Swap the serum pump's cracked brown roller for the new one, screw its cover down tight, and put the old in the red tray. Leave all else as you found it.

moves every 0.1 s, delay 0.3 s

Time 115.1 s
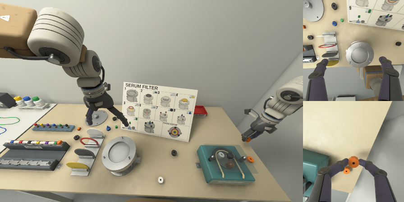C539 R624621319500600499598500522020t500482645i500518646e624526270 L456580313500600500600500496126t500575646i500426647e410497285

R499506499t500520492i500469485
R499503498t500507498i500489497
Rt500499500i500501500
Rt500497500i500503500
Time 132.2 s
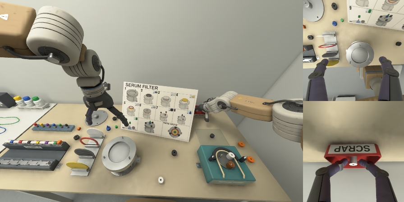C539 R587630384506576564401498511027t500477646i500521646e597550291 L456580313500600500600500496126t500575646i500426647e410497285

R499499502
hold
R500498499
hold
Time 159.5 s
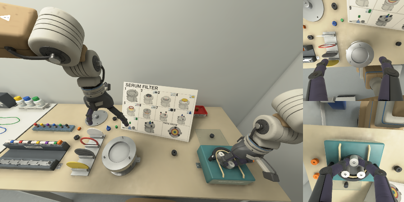C539 R581613288500600501400500502015t500485646i500517646e625521268 L456580313500600500600500496126t500575646i500426647e410497285

Rt500498500i500501500
Rt500497500i500503500
Rt500496500i500504500
hold
Rt500497500i500501500
Rt500498500
R499496499t500496500i500503500
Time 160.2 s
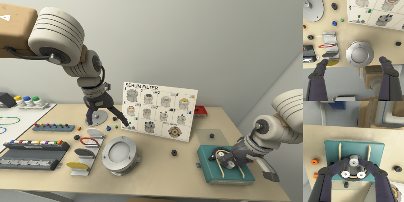C539 R581613288500600501400500502022t500481646i500520646e625521268 L456580313500600500600500496126t500575646i500426647e410497285

R499490499
R500483501500495499500
R501479507500481499500
R502480515500466500500
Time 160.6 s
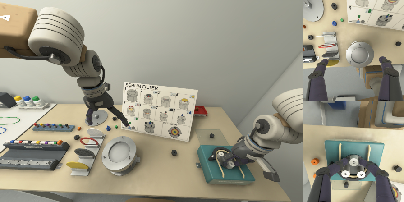C539 R581613288500600501400500502029t500477646i500522646e625521268 L456580313500600500600500496126t500575646i500426647e410497285

R503486524499456500500
R505493530500451499500e489494510
R506497533500448499500e488494512
R506498533501447500500e486496513
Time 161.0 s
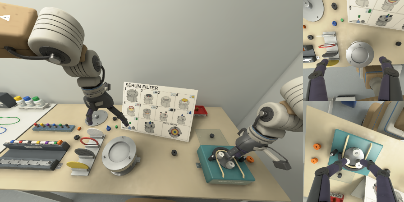C539 R582605293500600500405500467032t500475646i500524646e625518266 L456580313500600500600500496126t500575646i500426647e410497285

R505498533501447500500
R506499533501448500500
R506501533501448499500
R506503532501447499500
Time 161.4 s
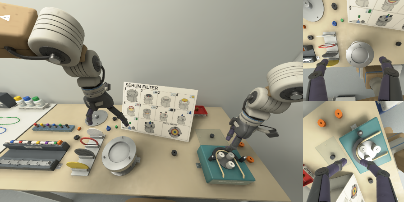C539 R585604308500600500455500411032t500475646i500524646e620515270 L456580313500600500600500496126t500575646i500426647e410497285

R505508531501447500500
R504515528501448500500e482513519
R504522522501448500500e488522517
R503527515501448500500e492525514
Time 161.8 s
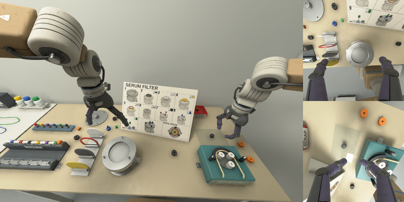C539 R587605322500600499530499405032t500475646i500524646e613515277 L456580313500600500600500496126t500575646i500426647e410497285

R502529508501448500500e493522511
R500525503502452500500e497521507
R499518500501464499500e498516505
R499510499501479500500e499511503
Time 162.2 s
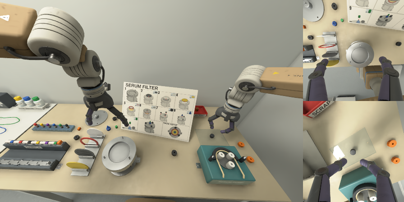C539 R589616331500600499588500452032t500475646i500524646e607523284 L456580313500600500600500496126t500575646i500426647e410497285

R499504499501490500500e498505502
hold
hold
R500498498500500500500
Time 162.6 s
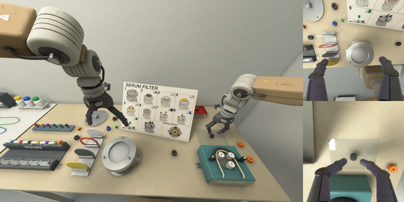C539 R589623332500600500600500497032t500475646i500524646e607529286 L456580313500600500600500496126t500575646i500426647e410497285

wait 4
R498498498
hold
hold
R499503499
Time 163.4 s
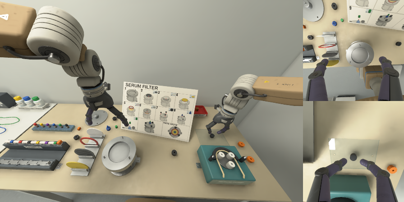C539 R589623332500600500600500498032t500475646i500524646e607529286 L456580313500600500600500496126t500575646i500426647e410497285

R499508499500499500500
R500512498
R499513498
R499510498
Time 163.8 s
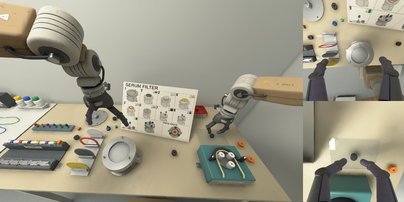C539 R589624332500600500600500497032t500475646i500524646e607529286 L456580313500600500600500496126t500575646i500426647e410497285

R499506498t500505500i500495500
R499503498
Rt500505500
R500499499t500505500i500495500
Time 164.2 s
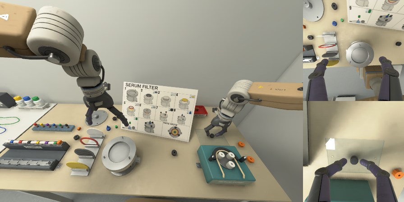C539 R589629332500600500600500498032t500475646i500524646e606532287 L456580313500600500600500496126t500575646i500426647e410497285

Rt500505500i500495500
Rt500505500i500495500
Rt500503499i500495499
Rt500511495i500483493
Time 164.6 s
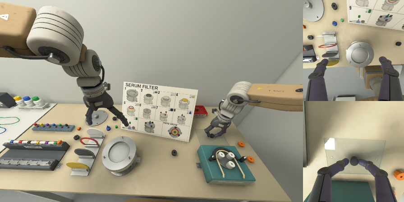C539 R589631331500600500600500498022t500481646i500520647e606533287 L456580313500600500600500496126t500575646i500426647e410497285

Rt500518491i500472486
R499497499t500521490i500469484
R499491499
R499482498
R499469498
R499457498
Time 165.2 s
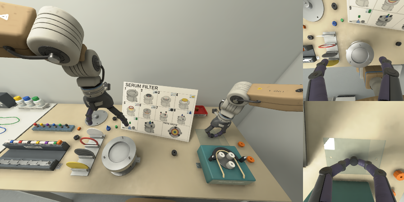C539 R589631331500600500600500498015t500485645i500517646e606533287 L456580313500600500600500496126t500575646i500426647e410497285

R499449497
R498449494
R496455485
R494461475e507475485
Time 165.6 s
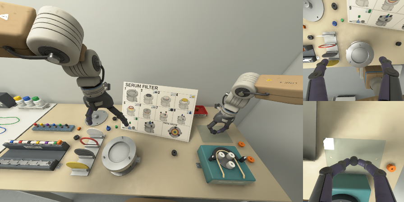C539 R589619331500600501600500498015t500485645i500516646e607526284 L456580313500600500600500496126t500575646i500426647e410497285

R493472464e512477480
R490483455e516484478
R489492450
R489497451
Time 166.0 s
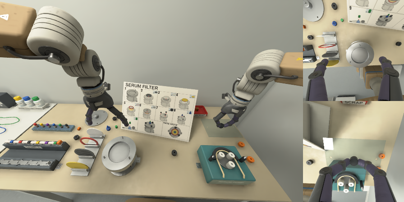C539 R587600326500600501600500498015t500485645i500516646e611515278 L456580313500600500600500496126t500575646i500426647e410497285

R490501456499501500500
R491503462
R493507471
R495510481
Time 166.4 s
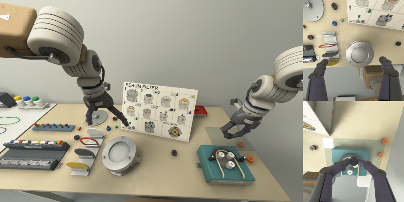C539 R584596307500600501600500498015t500485645i500516646e619510269 L456580313500600500600500496126t500575646i500426647e410497285

R497510490
R499507496
R499503498
hold
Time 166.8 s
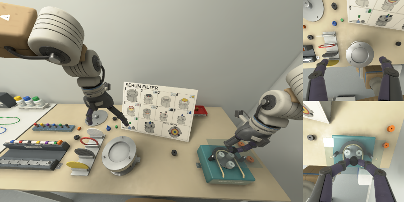C539 R581599294500600501600500498015t500485645i500516646e623512266 L456580313500600500600500496126t500575646i500426647e410497285

hold
hold
R498499499
R498500498
R498502498
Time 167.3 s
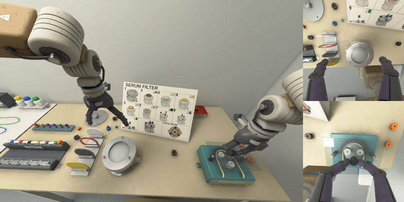C539 R581601293500600500600500498015t500485645i500516646e623514266 L456580313500600500600500496126t500575646i500426647e410497285

R499503499
R499504499
R499504499
R499504499
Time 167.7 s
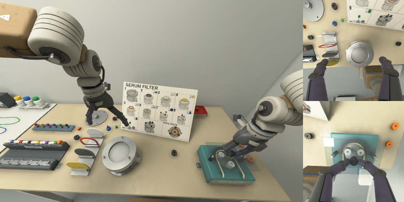C539 R580602293500600500600500498015t500485645i500516646e623514267 L456580313500600500600500496126t500575646i500426647e410497285

R499504499
R499504498
R500503499
hold
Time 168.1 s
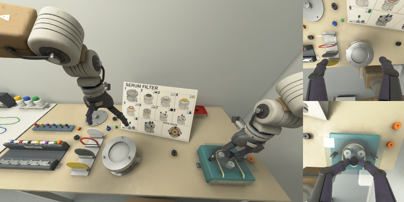C539 R580605293500600500600500498015t500485645i500516646e623515268 L456580313500600500600500496126t500575646i500426647e410497285

R499498499
hold
hold
hold
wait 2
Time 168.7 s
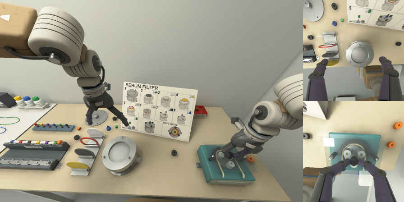C539 R580606293500600500600500498015t500485645i500516646e623516268 L456580313500600500600500496126t500575646i500426647e410497285

Rt500512495i500481492
Rt500502499i500496499
Rt500498500i500502500
Rt500496500i500503500
Rt500496500i500504500
hold
R500499499t500498500i500501500
Rt500498500
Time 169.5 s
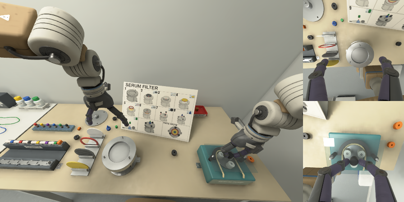C539 R580606293500600500600500498021t500482646i500519646e623516268 L456580313500600500600500496126t500575646i500426647e410497285

R499496499t500493500i500506500
R499489499500501500500
R505484500500502500500
R519484501500504500500t500498500e509494484
R534487504500505500500e514495477
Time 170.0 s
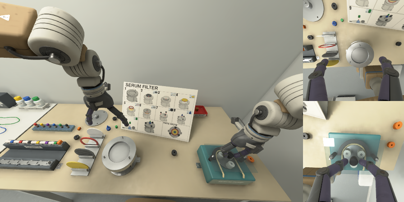C539 R580606293500600500600500498028t500477646i500522647e623516268 L456580313500600500600500496126t500575646i500426647e410497285

R547492506500506500500e517502475
R552497507500506500500
R554501507500506499500
R550507507500506499500
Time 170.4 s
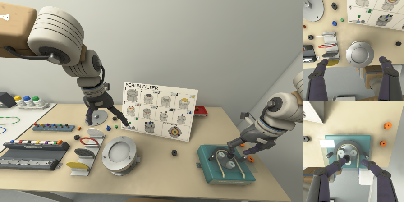C539 R589600295500600500600500492038t500472646i500527647e627514261 L456580313500600500600500496126t500575646i500426647e410497285

R544516506500506499500
R534527504500506499500
R522538502500506498500
R512541501501506498500
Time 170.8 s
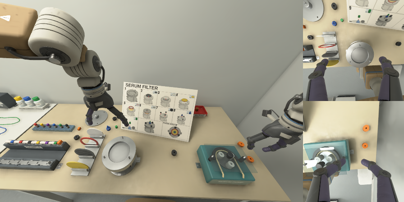C539 R611601298499600500599501483038t500472646i500527647e634519252 L456580313500600500600500496126t500575646i500426647e410497285

R504537500501506499500
R500529499501506499500e501517505
R498518499501504499500e500516505
R499510499501502500500
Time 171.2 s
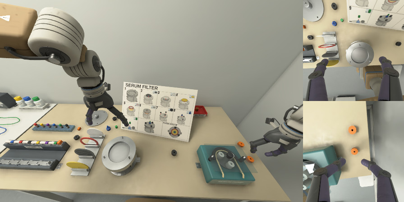C539 R621616300499600499597501475038t500472646i500527647e636527252 L456580313500600500600500496126t500575646i500426647e410497285

hold
hold
hold
hold
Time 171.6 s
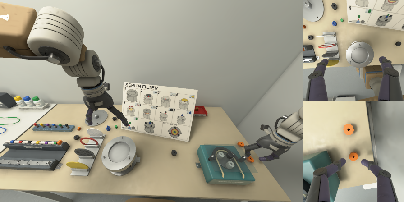C539 R622625300500600500595500469038t500472646i500527647e636533253 L456580313500600500600500496126t500575646i500426647e410497285

hold
R498498500
hold
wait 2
R499502499
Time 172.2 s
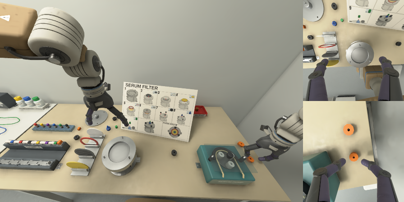C539 R622626300500600500595501469038t500472646i500527647e636533253 L456580313500600500600500496126t500575646i500426647e410497285

R500507499
R500511499499500499500
R499513500e499510507
R498510500e500510504
R499506499t500504500i500495500e499506503
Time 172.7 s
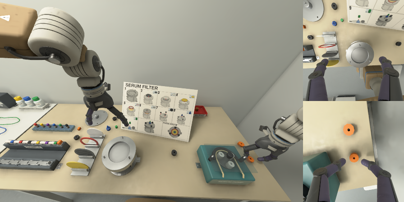C539 R622627300500600500595501469038t500472646i500527647e636533254 L456580313500600500600500496126t500575646i500426647e410497285

R499502499e499500503
R499500499t500504500i500495500
Rt500504500i500495500
Rt500504500i500495500
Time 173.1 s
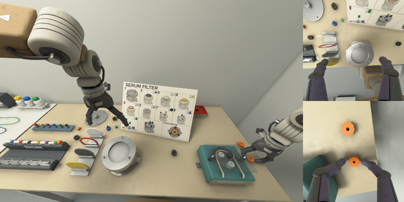C539 R622632300500600499595500469037t500473646i500527647e635536256 L456580313500600500600500496126t500575646i500426647e410497285

Rt500504500i500495500
Rt500502500i500496499
Rt500509496i500485494
Rt500516493i500475489
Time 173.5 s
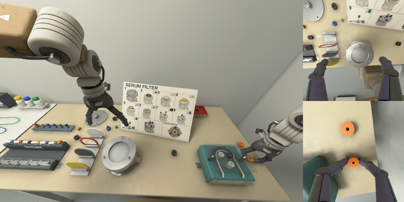C539 R622633300500600499595499469026t500478646i500521647e635536256 L456580313500600500600500496126t500575646i500426647e410497285

R499498499t500519492i500473487
R499491499501499500500i500473488
R499481499501495500500
R499466499500487500500
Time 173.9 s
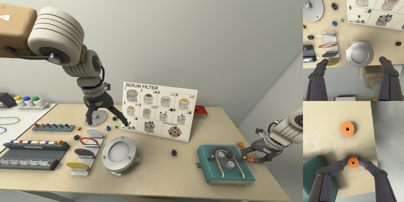C539 R622633300500600499595500469022t500480645i500519646e635536256 L456580313500600500600500496126t500575646i500426647e410497285

R498454499499481500500
R496447499499477500500
R491446498500477500500e495473499
R478452497500477500500e491467503
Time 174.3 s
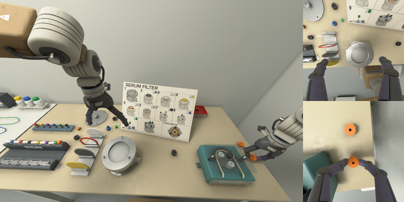C539 R622625300500600500597500477021t500480645i500518646e636534253 L456580313500600500600500496126t500575646i500426647e410497285

R465461496499476500500e486464508
R454476494499476500500e483470514
R447487493499476500500e483480519
R445495493499477500500e481486524
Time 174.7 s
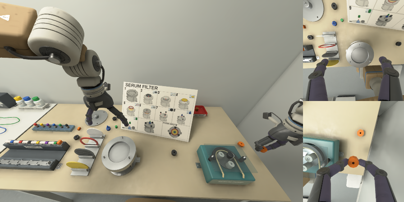C539 R617604300500600501599500511021t500480645i500518646e635523251 L456580313500600500600500496126t500575646i500426647e410497285

R443498493499477501500e477487527
R443499492499477501500e474487528
R445499493499477501500e471488529
R450501494500477501500e471491527
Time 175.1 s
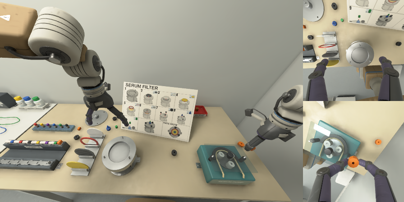C539 R597598298501600500589499545021t500480645i500518646e628513258 L456580313500600500600500496126t500575646i500426647e410497285

R456503494500476502500e472494524
R467507495500476502500e479502520
R477511496499478501500e485510519
R489510497499486501500e492510512
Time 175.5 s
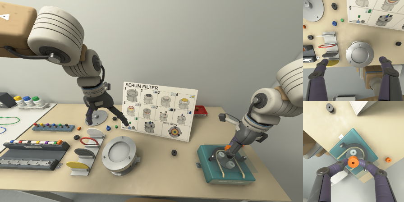C539 R575598295501600500569499572021t500480645i500518646e616507270 L456580313500600500600500496126t500575646i500426647e410497285

R496507498500494501500
R499504498
hold
hold
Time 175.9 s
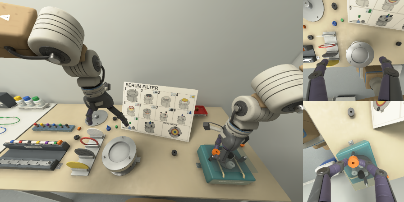C539 R564602294501600499545500589021t500480645i500518646e610509277 L456580313500600500600500496126t500575646i500426647e410497285

hold
hold
R501499500501500500500
R501501500
R500503499
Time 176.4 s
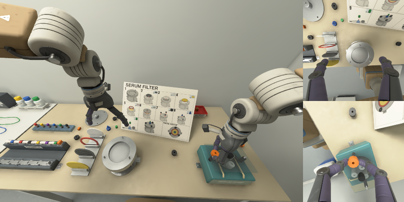C539 R564604294500600499544501590021t500480645i500518646e610510277 L456580313500600500600500496126t500575646i500426647e410497285

R499504499
R499504499
R500503498
R500498499
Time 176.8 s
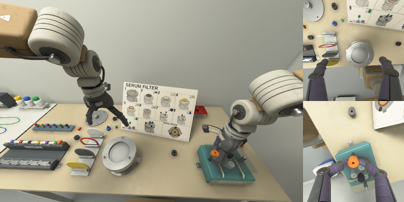C539 R564605294500600500544500590021t500480645i500518646e610511277 L456580313500600500600500496126t500575646i500426647e410497285

hold
hold
hold
hold
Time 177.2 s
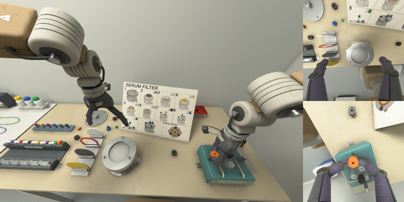C539 R565606294500600500544500590021t500480645i500518646e610512278 L456580313500600500600500496126t500575646i500426647e410497285

hold
R500499498500523500500
R500499498500546500500t500525488i500466482
R500499498500556500500t500526487i500464480
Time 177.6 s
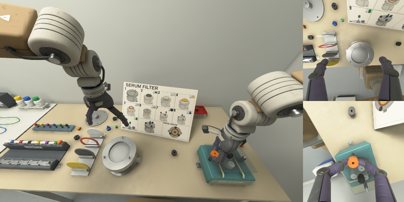C539 R565605294500600500544500590021t500480645i500518646e610511278 L456580313500600500600500496126t500575646i500426647e410497285

R500499499500557500500t500527487e499501501
R499499499500557500500
R499498499500556500500
R500499498500556500500
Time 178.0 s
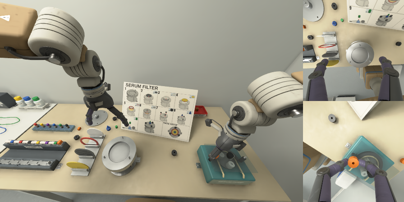C539 R565606294500600500589500546020t500481645i500518646e610513278 L456580313500600500600500496126t500575646i500426647e410497285

R500499498500557500500e500501501
R500499498500557500500
R499498499500556500500
R499499499500555500500
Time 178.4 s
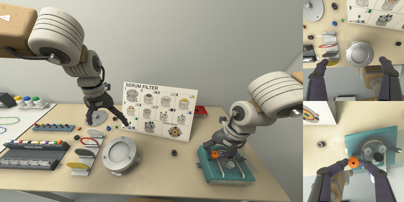C539 R565606294500600500594500465020t500481645i500518646e611513278 L456580313500600500600500496126t500575646i500426647e410497285

R499499499500557500500e499501501
R499499499500556500500
R499498499500556500500
R499498499500555500500
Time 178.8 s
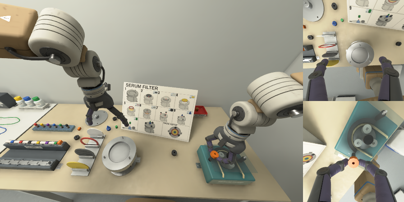C539 R565606294500600500537500407020t500481645i500518646e611515278 L456580313500600500600500496126t500575646i500426647e410497285

R499499499500556500500e499500501
R499499499500556500500
R499499499500555500500
R499499499500556500500
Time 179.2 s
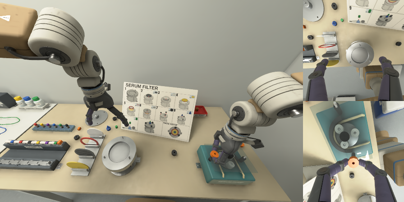C539 R564606294500600500455500411020t500481645i500518646e611515279 L456580313500600500600500496126t500575646i500426647e410497285

R499498499500557500500e499501501
R499498499500557500500e498497500
R499499499500557500500e497492499
R500499500500556500500
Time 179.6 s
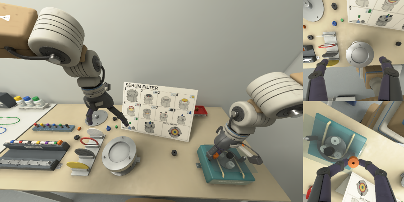C539 R564606294500600500404500473020t500481645i500518646e611516279 L456580313500600500600500496126t500575646i500426647e410497285

R500499500500556500500
R500499499500556500500e500502501
R500498499500553500500t500520491i500471486
R500498499500534500500t500507498i500489497
